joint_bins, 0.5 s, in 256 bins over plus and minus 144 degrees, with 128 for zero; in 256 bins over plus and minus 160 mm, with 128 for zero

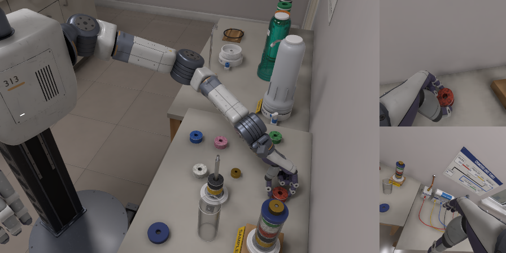R joints 120 60 -76 113 90 -98 52, 472 -257 416, 0 0 -100, 100 0 0, 96, tips 15 -12 123, 21 106 124, 4 106 125, -13 107 122, -28 104 102. L joints 61 40 -67 66 43 -48 75, 752 299 20, 22 -34 -91, -84 -55 0, 26, tips 15 -17 124, 15 -73 125, 6 -44 73, -10 -40 64, -21 -39 58. Torso joints 672. Base. Camera 843 -304 800, -42 60 -68, 81 58 1

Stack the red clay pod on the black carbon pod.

128 128 128 128 128 128 128 255 128 128 128 128 128 128 128 128 128 128 128 128 128 128 128 129 128 128 129 128 127 128 28 128 126 128 128 130 127 128 128 125 128 128 125 128 127 126 128 128 128 128
